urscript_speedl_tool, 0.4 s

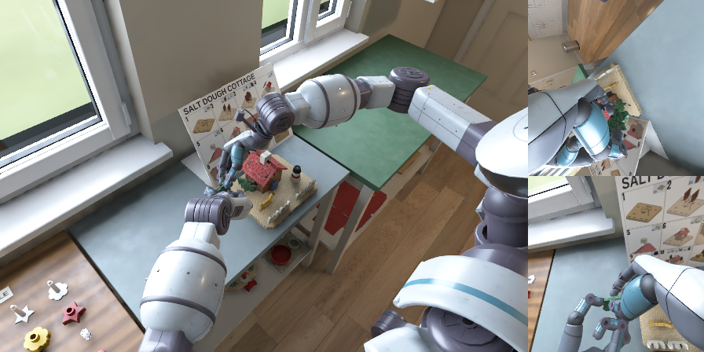R -61 765 637, -25 69 -68, -46 53 71, 2, tips 24 48 152, 31 70 152, 5 69 150. L -67 789 617, -35 40 85, -87 -46 -14, 22, tips 24 -29 134, 25 -86 135, 9 -55 82. Base. Camera 926, 5 75 66, 100 -6 0

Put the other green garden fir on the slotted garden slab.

speedl(in_tool([0.000, 0.000, 0.000, 0.00, 0.00, 0.00]), a=5) # right
rq_move(255) # right
set_thumb([-0.008, -0.012, 0.009]) # right
set_index([0.000, 0.015, 0.007]) # right
set_middle([0.000, 0.029, 0.019]) # right
speedl(in_tool([0.001, 0.002, 0.000, 0.00, 0.00, 0.00]), a=5) # left
rq_move(208) # left
set_thumb([0.000, 0.010, 0.004]) # left
set_index([-0.002, -0.014, 0.004]) # left
set_middle([0.000, 0.000, 0.003]) # left
set_base([0.000, 0.000, 0.000])
